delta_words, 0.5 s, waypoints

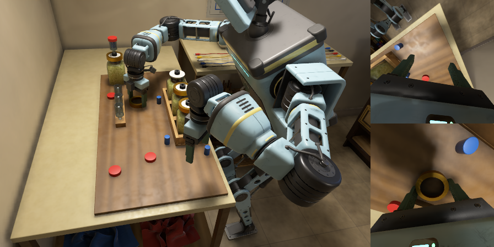R -178 708 994, -1 100 0, 78 1 -62, 74. L 69 574 569, 0 100 -1, -52 -1 -85, 86. Base. Camera 735, 3 64 77, 100 -5 0

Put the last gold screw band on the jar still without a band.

R right 1 up 54 near 1 ccw 9 close 14 B500500500
